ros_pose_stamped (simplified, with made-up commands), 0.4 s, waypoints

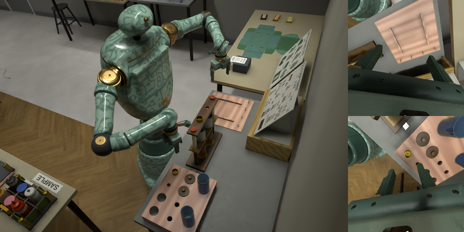R 373 -239 276, 0 0 -100, 92 -40 0, 49. L 329 347 296, 0 0 -100, 49 87 0, 100. Base. Camera 866 -772 1234, -46 53 -72, 82 56 -11
right_pose: {position: {x: 0.3727, y: -0.2392, z: 0.2761}, orientation: {x: -0.837, y: -0.547, z: -0.002, w: 0.000}}
right_gripper: {position: 0.0494}
left_pose: {position: {x: 0.3288, y: 0.3471, z: 0.2956}, orientation: {x: -0.251, y: -0.968, z: -0.001, w: 0.002}}
left_gripper: {position: 0.1004}
base: {forward: 0.0000, left: 0.0000, turn_left: 0.000}

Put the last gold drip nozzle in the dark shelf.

right_pose: {position: {x: 0.3678, y: -0.2614, z: 0.1174}, orientation: {x: -0.838, y: -0.546, z: -0.002, w: -0.001}}
left_pose: {position: {x: 0.3288, y: 0.3472, z: 0.2955}, orientation: {x: -0.251, y: -0.968, z: -0.001, w: 0.002}}
